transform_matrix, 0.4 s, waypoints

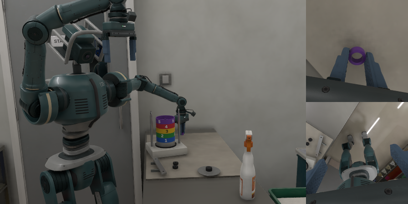R 408 -83 572, 0 0 -100, 0 -100 0, 110. L 92 732 49, 0 0 -100, 1 -100 0, 27. Base. Camera 1156 -792 601, -64 75 -18, 76 64 -3
right matrix: 1.000 -0.001 0.000 0.408 -0.001 -1.000 0.000 -0.083 0.000 0.000 -1.000 0.572; gripper: 0.110
left matrix: 1.000 0.013 -0.002 0.092 0.013 -1.000 0.000 0.732 -0.002 0.000 -1.000 0.049; gripper: 0.027
base: 0.000 0.000 0.000

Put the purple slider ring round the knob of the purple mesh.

right matrix: 1.000 -0.002 0.000 0.408 -0.002 -1.000 0.001 -0.084 0.000 -0.001 -1.000 0.572
left matrix: 1.000 0.013 -0.002 0.121 0.013 -1.000 -0.001 0.641 -0.002 0.001 -1.000 0.159; gripper: 0.024
